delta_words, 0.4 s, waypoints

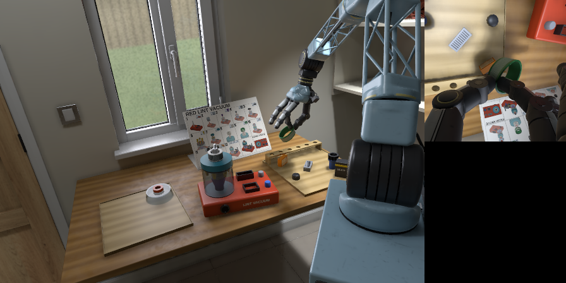R 311 478 1205, -27 96 -6, -92 -28 -27, 0, tips 0 -11 177, 30 100 175, 0 11 179, -30 95 176. Base. Camera 699, -4 40 92, 99 10 0

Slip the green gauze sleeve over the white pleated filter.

R left 110 up 74 near 69 tipaway 1 cw 2 tipright 5t500511495i500500500m500484494r500500500 B500500500
